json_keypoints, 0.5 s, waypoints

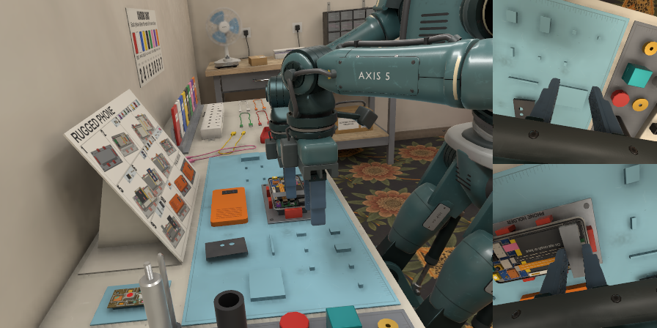R 411 62 58, 0 0 -100, 2 100 0, 21. L 401 284 124, 0 0 -100, 0 100 0, 40. Base. Camera 497 817 408, 0 -94 -35, -100 3 -9
{"right": {"points": [410.9, 62.9, 178.0, 410.6, 42.0, 58.1, 411.3, 82.6, 57.9]}, "left": {"points": [400.4, 284.0, 244.2, 400.9, 314.4, 124.3, 400.7, 254.3, 124.1]}, "base": [0.0, 0.0, 0.000]}

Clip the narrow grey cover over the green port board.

{"right": {"points": [409.6, 65.9, 173.7, 409.4, 46.5, 53.7, 409.7, 85.1, 53.7]}, "left": {"points": [400.6, 283.5, 244.0, 400.9, 313.9, 124.0, 401.3, 253.8, 123.9]}, "base": [-0.5, -0.1, 0.000]}
